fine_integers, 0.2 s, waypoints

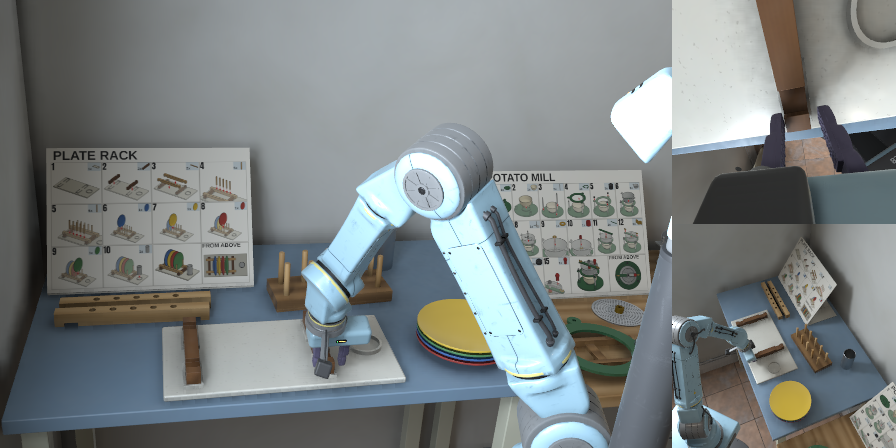R 490 -12 894, 21 -18 -96, -65 -76 0, 33. Camera -153 886 1638, 52 -75 -40, -80 -60 6
48961,-1179,89395,28301,-10531,3914,3335

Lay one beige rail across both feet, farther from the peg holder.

49843,-1018,92395,28573,-9927,3952,3335
